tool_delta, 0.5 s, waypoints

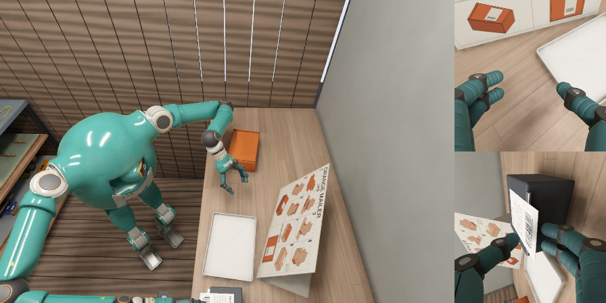R -102 947 161, 91 39 12, -39 92 -6, 26, tips 0 -22 146, 12 21 147, -12 21 147. L 36 899 596, 47 77 -43, -67 -1 -74, 64, tips 0 41 146, 12 -40 147, -12 -40 147. Base. Camera 1030, -1 75 66, 100 1 0

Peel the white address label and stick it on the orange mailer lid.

R504495519500500500499t500500500i500499500m500500500 L500500500500500500501t500501500i500499500m500501500 B500500500
